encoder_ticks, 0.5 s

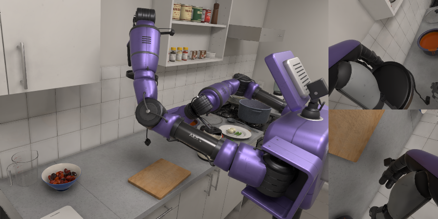R joints 108 1 -94 100 57 -96 14, 728 50 233, 53 -66 -53, 53 75 -40, 76, tips 26 30 218, 37 132 220, 7 133 219, -22 133 213, -48 135 191. L joints 102 18 -35 66 67 -107 1, 859 218 569, 1 -2 -100, -78 63 -2, 168, tips 26 18 216, 37 -177 220, 7 -184 220, -22 -178 213, -49 -177 182. Torso joints 467. Camera -146 1219 875, 60 -72 -34, -74 -66 10
3273,2061,975,3188,2697,958,2205,76,26,30,218,37,132,220,7,133,219,-22,133,213,-48,135,191,3205,2252,1654,2794,2810,832,2056,168,26,18,216,37,-177,220,7,-184,220,-22,-178,213,-49,-177,182,467

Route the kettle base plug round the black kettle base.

3276,2047,845,3298,2493,1112,2043,61,25,34,218,36,130,219,7,130,220,-22,131,213,-48,134,191,3224,2258,1644,2776,2819,832,2046,158,26,-1,221,38,-170,222,6,-171,221,-22,-178,213,-49,-178,182,467
